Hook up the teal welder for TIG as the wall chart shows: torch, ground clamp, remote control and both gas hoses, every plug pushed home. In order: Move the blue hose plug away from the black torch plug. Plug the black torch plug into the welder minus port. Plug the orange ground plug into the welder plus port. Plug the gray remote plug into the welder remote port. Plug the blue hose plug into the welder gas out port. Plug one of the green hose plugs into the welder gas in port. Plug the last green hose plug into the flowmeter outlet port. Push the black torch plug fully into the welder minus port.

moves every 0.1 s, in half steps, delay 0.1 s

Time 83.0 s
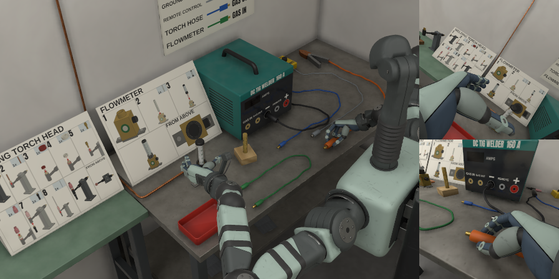C540 R596822623443571458437495578015t513526604i520553605m505554605r492534552e654728609 L484757534516524596598488486080t513510603i518411604m503411605r489410602e505745415

R490462514494524502500t502518494i498489497r500500498
R489472518494530502500t502521492i498488496m500489496r500500498
R488476521492532502500t503523491i498487496m500488495r500500498
R486478521492534501500t503524490i498486495r500501498
R486480521492534501500
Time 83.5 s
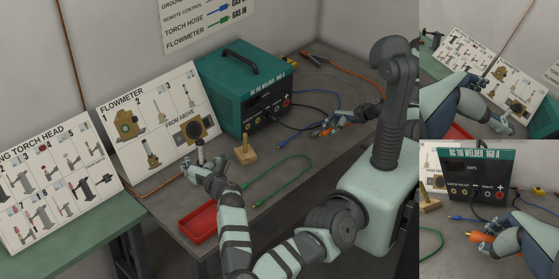C540 R592814629433568471461501592015t512526604i520553605m505554605r492534549e652721606 L484757534516523596598488486080t513510603i518411604m503411605r489410602e505745415

R486482521492534502500r500501499
R486486521492536502500
R486490521492534501500
R484494522492534501500r500501499
R483498520492534501500
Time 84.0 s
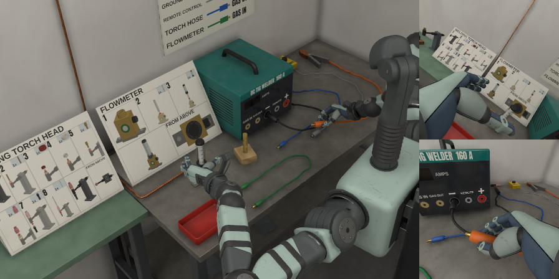C540 R588811636425565489493509599015t512526604i520553605m505554605r492535547e648716605 L484757534516523596598488486080t513510603i518411604m503411605r489410602e505745415

R486500521492534501500
R486500521492534501500e466490500
R483500520492534501500
R483500520492534501500
R483500520490536503500
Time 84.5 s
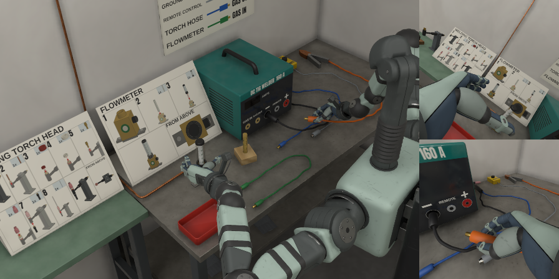C540 R583811643424565508525517595015t512526604i520553605m505554605r492536547e637713605 L484757534516524596598488486080t513510603i518411604m503411605r489410602e505745415

R481500521490536503500
R482502523492534501500
R481502525492534501500
R481504525492536501500
R481506525490536501500
